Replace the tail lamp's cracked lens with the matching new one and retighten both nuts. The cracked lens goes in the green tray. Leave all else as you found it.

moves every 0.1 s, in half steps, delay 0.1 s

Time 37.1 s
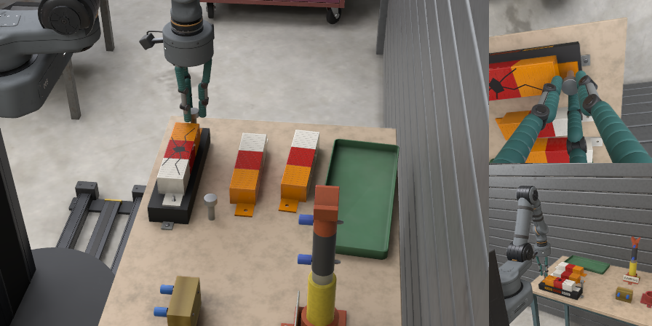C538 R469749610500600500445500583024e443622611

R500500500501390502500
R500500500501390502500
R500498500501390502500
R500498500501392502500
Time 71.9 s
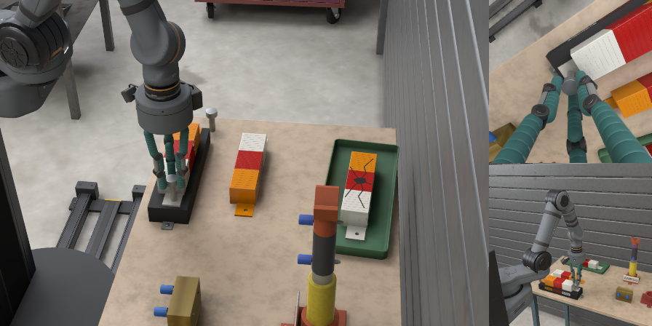C538 R461749554501600500503500600024e433625566

R500502500501612502500
R500502500501612502500
R500500500501610502500e504500502
R500500500501608502500
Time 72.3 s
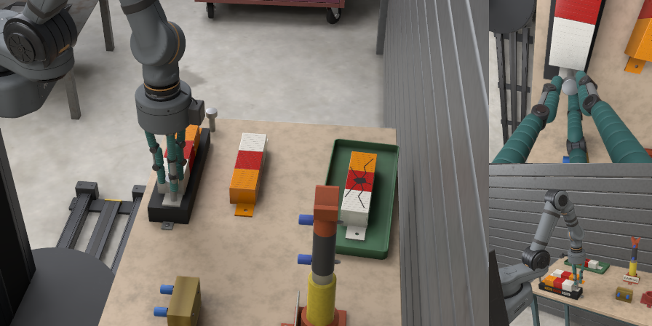C538 R461749554501600500577500564024e435624568

R500500500501608502500
R500498500501610502500
R500498500501610502500
R500496500501610502500
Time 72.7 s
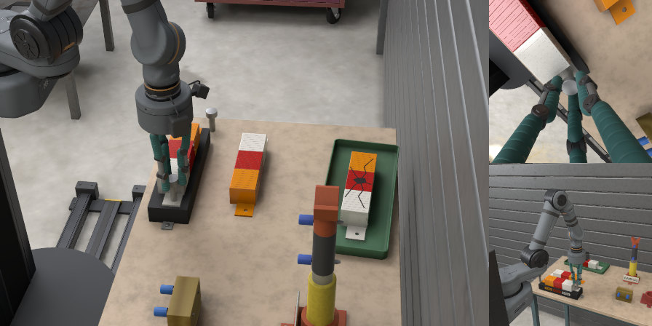C538 R461749554500600500597500476024e436624570

R500496500501608502500
R500496500501608502500
R500494500500610500500
R500494500500610500500
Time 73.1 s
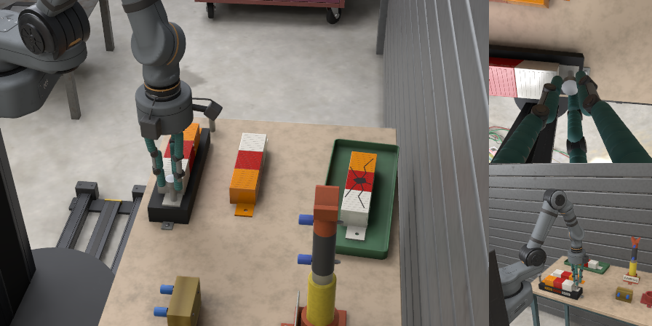C538 R461749554500600500557500418024e437624571

R500492500501608502500
R501492502501592502500
R501492502500572500500
R500492500500542500500
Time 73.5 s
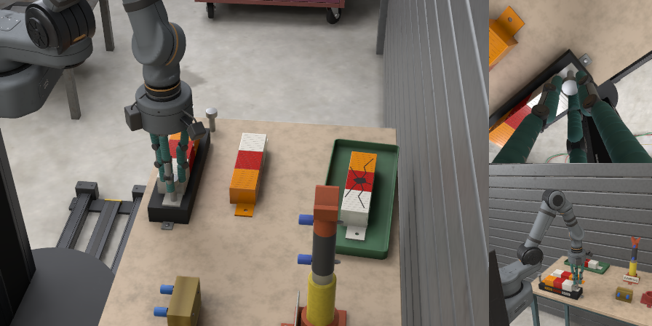C538 R461749553500600500486500401024e438624574

hold
hold
R501494502500482500510
R501494502500458500500
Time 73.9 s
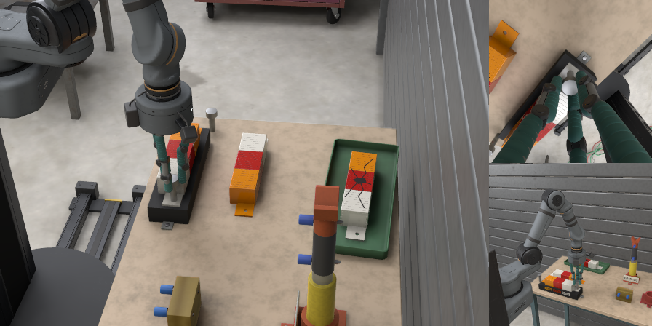C538 R461749553500600500475500403024e438625574

R500494500500428500500
R498500501500402500500e494496485
R498502501500392500500
R499502498500392500500
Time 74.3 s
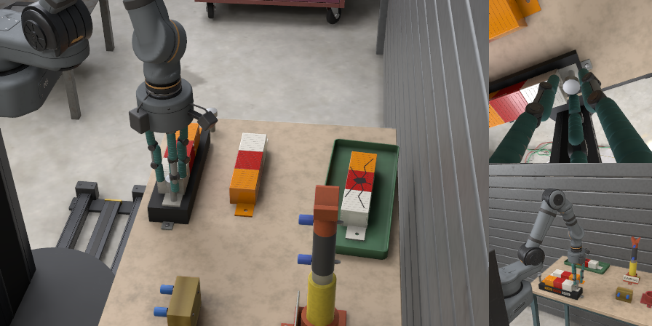C538 R461748554500600499535499406034e437624573

R498500501502392499500
R498500501503390501500
R500500500500390500500
R500502500500390500500
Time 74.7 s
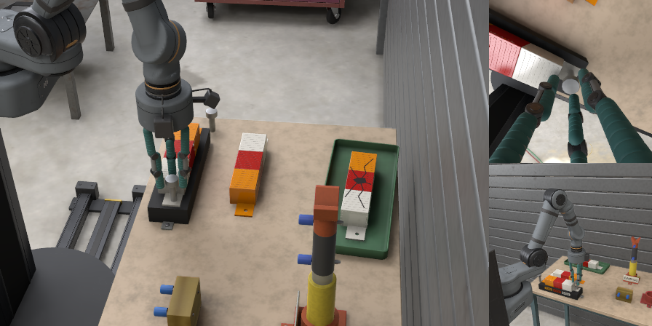C538 R461748553500600500593500463034e436624571

R500502500502392499500
R500500500502392499500
R500500500502392499500
R500500500500390500500
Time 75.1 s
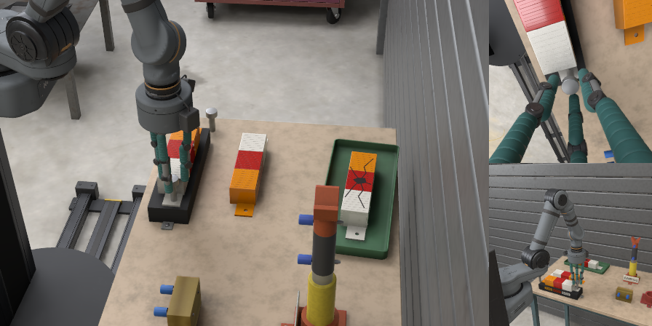C538 R461748554500600500590500543034e435624569

R500500500500390500500
R500500500500392500500
R500500500502392499500
R500500500503390501500
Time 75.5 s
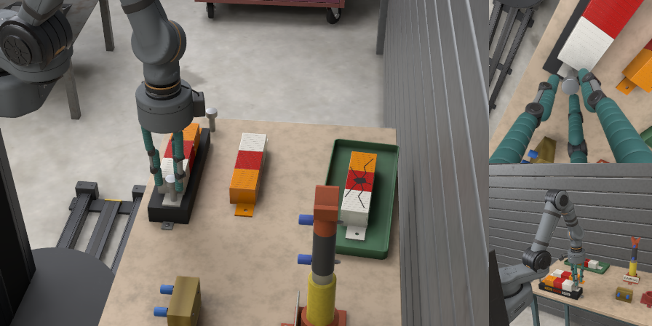C538 R461748554500600500518500598034e433624567

R500500500500390500500
R500502500500392500500
R500502500500392500500
R499500498502392499500
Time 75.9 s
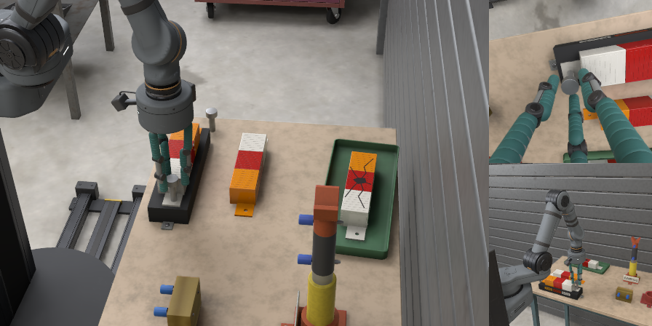C538 R461749554500600500448500586034e433625566

R500500500502392499500
R500500500500390500497
R500500500500390500500
R500500500500392500500
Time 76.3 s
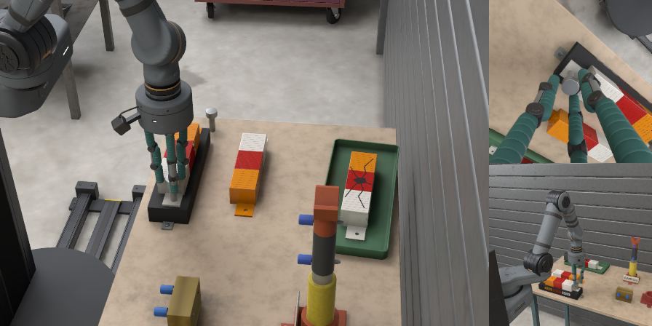C538 R461749554500600500400500508032e431625565

R500500500500392500500
R500500500500394500500
R502502499500408500500
R500502500502432499483
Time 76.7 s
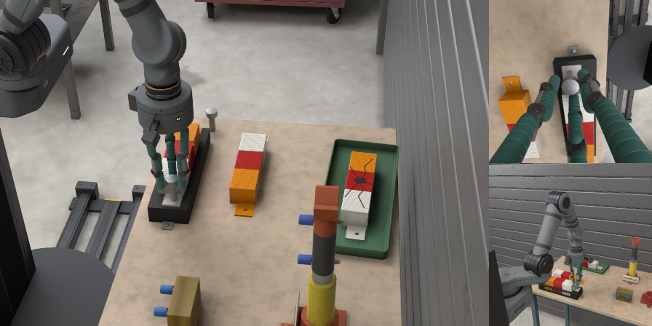C538 R461749554500600500418500442031e430626564

R500500500500478500500
R500498500500524500500
R500500500500566500500
R500500500500596500500
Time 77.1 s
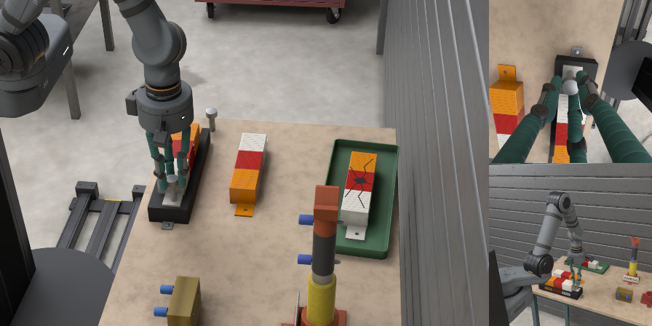C538 R461749554500600500421500439026e430626564

R500500500500608500500
R500500500500610500500
R500500500500610500500
R500500500500608500500
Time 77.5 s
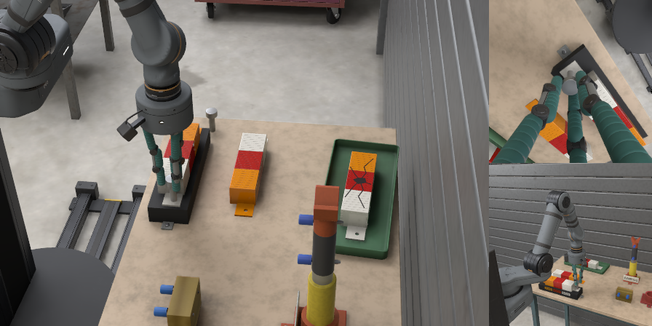C538 R461749554500600500403500526024e431625565

R500500500501608502500e501500502
R500500500501608502500
R500500500500610500500
R500500500500610500500
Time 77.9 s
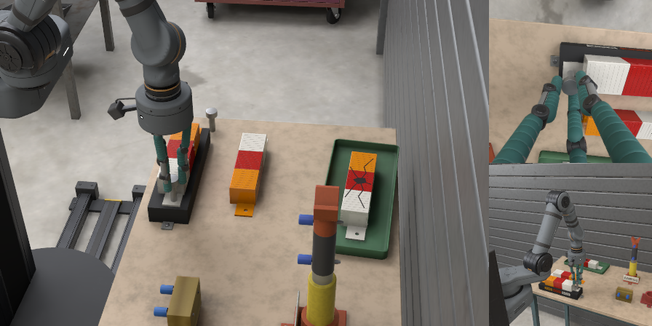C538 R461749554500600500444500583024e432625565

R500500500501610502500
R500500500501608502500
R500500500499608503500
R500500500499610503500
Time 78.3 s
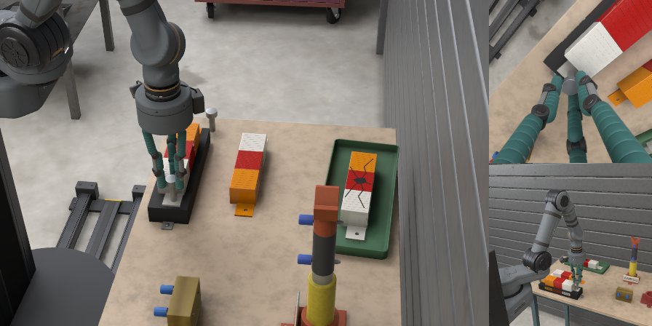C538 R461749554500600500534500594024e434625567

R500500500500610500500
R500500500500610500500
R500500500500608500500
R500500500500610500500
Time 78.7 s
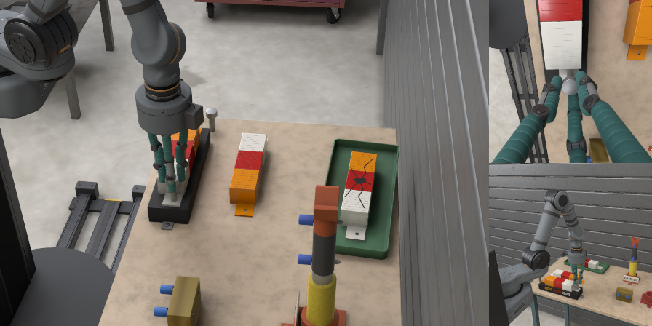C538 R461749554500600500593500538024e435624569

R500500500500610500500
R500500500501608502500
R500500500501608502500
R500500500500610500500e505500504
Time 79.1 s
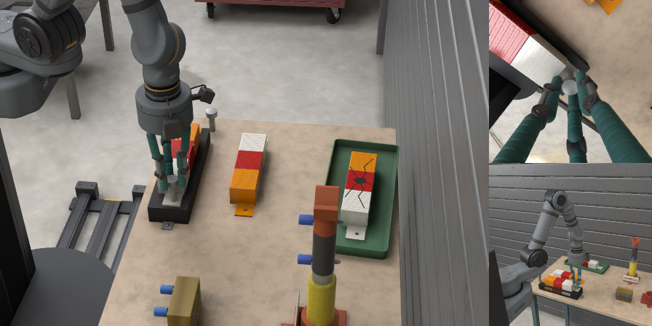C538 R461749554500600500590500457024e436624571

R500500500499610503500
R500500500501610502500
R500500500500610500500
R500500500501606502500
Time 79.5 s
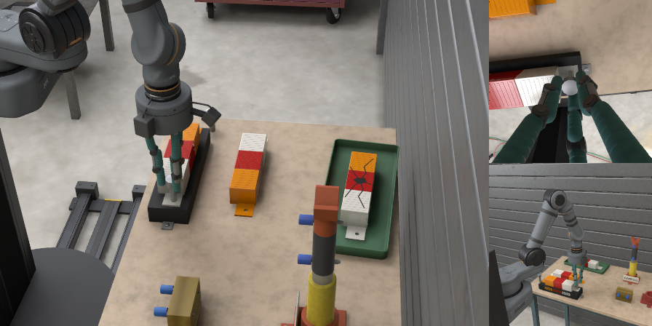C538 R461749554500600500538500408024e437624572

R500500500501592502500
R500500500499574503500
R500500500501542502500
R500500500500514500500
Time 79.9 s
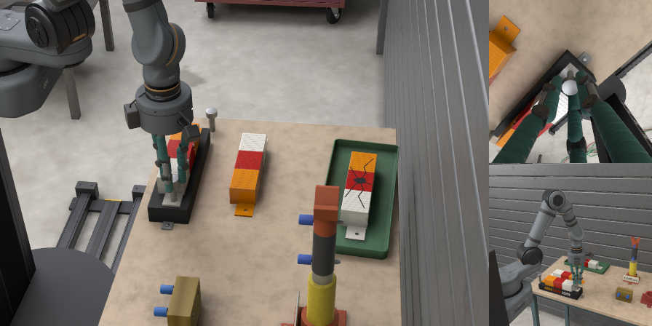C538 R461749553500600500476500403024e438625574

hold
hold
R500500500500480500510
R500500500500458500500
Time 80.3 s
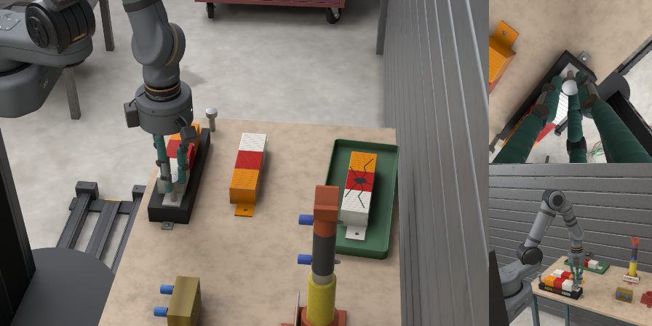C538 R461749554500600500475500403024e438625574

R500500500500430500500
R500500500500404500500
R500500500500392500500
R500500500500390500500
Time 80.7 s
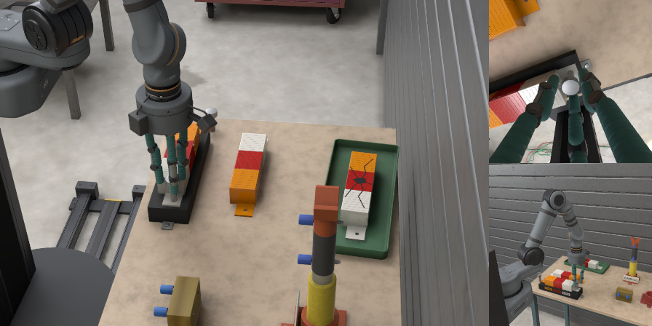C538 R461749554500600500544500410034e438624572

R500500500502392499500
R500500500502392499500e490500482
R500500500500390500500
R500500500500390500500
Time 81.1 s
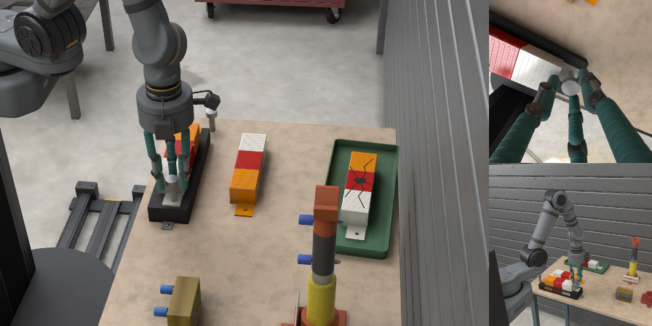C538 R461749554500600500593500462034e437624570

R501500502502392499500
R500500500502390499500
R499500498502392499500
R500500500500392500500
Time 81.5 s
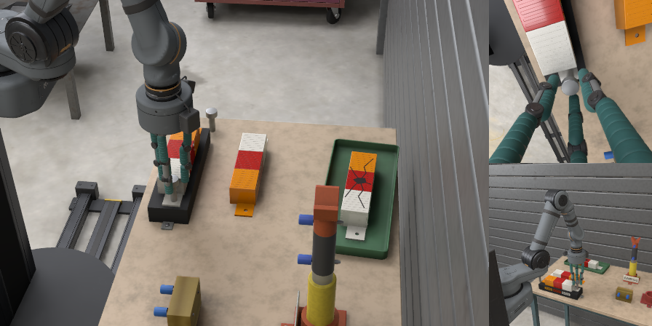C538 R461749553500600500585500552034e435624568

R500500500500390500500
R500500500501390502500
R500500500503390501500
R500500500502392499500
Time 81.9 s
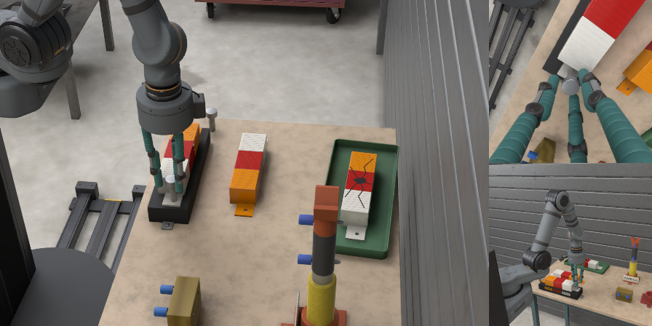C538 R461749554500600500518500598034e434625566

R500500500502392499500
R500500500500392500497
R500500500500390500500
R500500500500390500500
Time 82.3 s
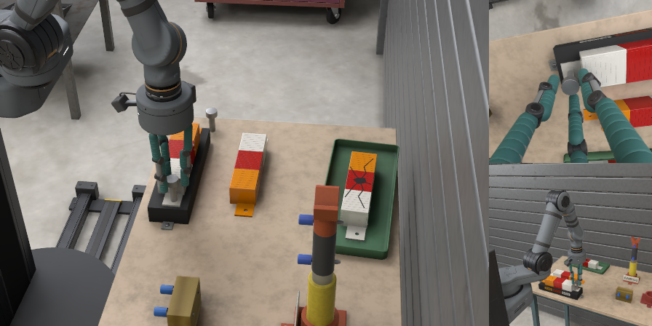C538 R461749554500600500440500580032e432625565

R500500500502390499500
R500500500502394499500
R500500500500410500500
R500500500500434500483
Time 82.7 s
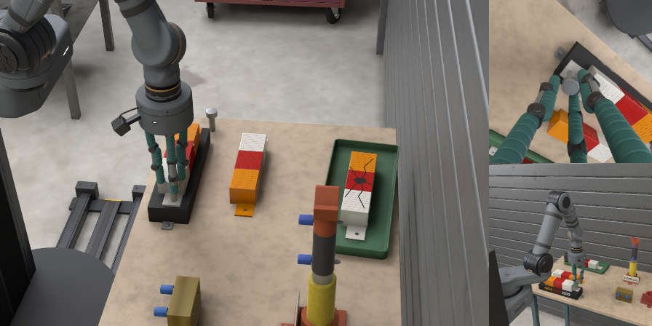C538 R461749554500600500402500522031e431626565

R500500500500478500500
R500500500500524500500
R500500500500566500500
R500500500500594500500
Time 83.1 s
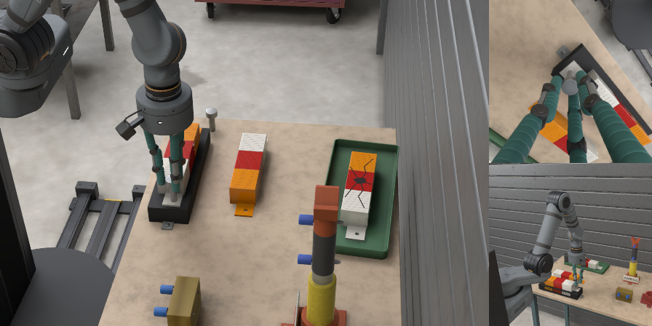C538 R461749554500600500402500517025e431626564

R500500500500608500500
R500500500500610500500
R500500500500610500500
R500500500500608500500
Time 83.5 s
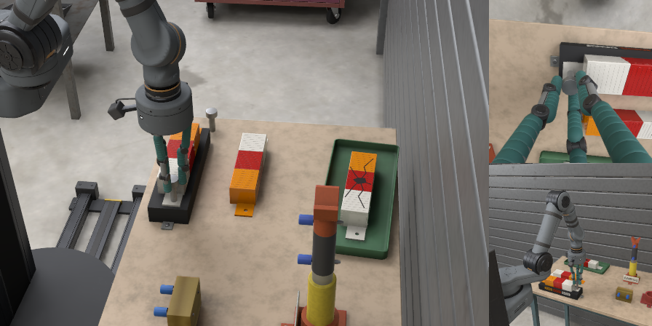C538 R461749554500600500445500583024e432625565

R500500500501610502500
R500500500501608502500
R500500500498608501500
R500500500498610501500
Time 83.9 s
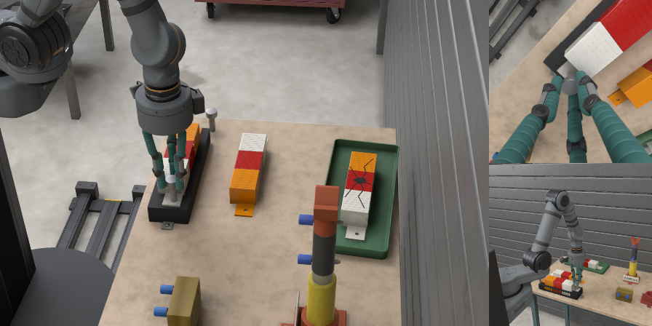C538 R461749554500600500524500597024e434625566

R500500500501610502500
R500500500501608502500
R500500500500610500500e502500503
R500500500500610500500
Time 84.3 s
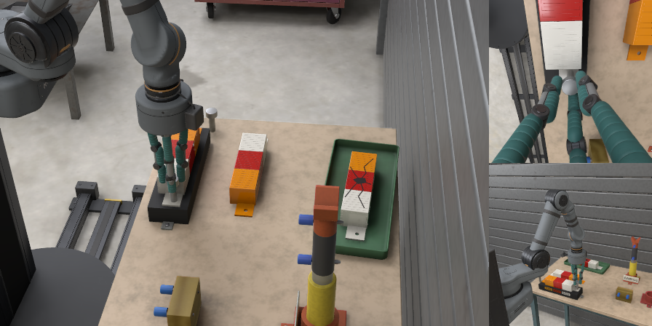C538 R461749554500600500588500547024e435624568

R500500500500608500500
R500500500499610503500
R500500500499610503500
R500500500500610500500
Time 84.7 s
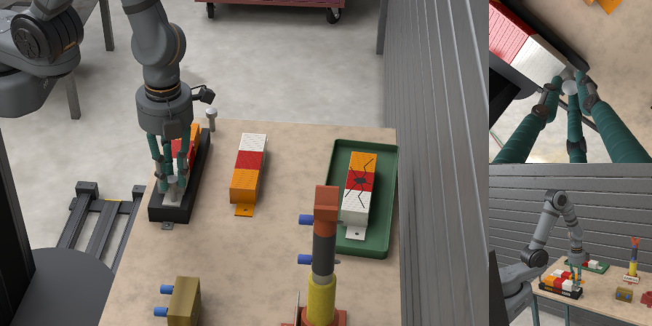C538 R461749554500600500594500466024e436624569

R500500500500608500500
R500500500500608500500
R500500500500610500500
R500500500501608502500
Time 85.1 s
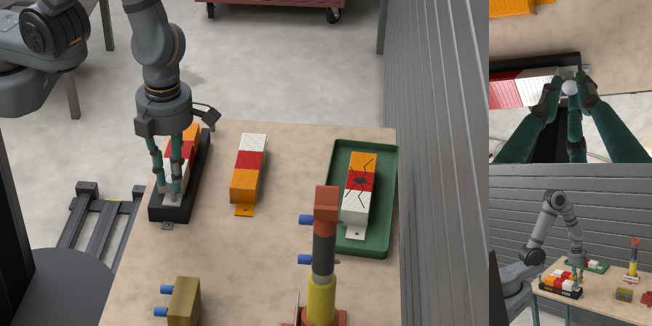C538 R461749553501600500539500408024e437624572

R501500502501596502500
R500500500498576501500
R501500502498544501500
hold
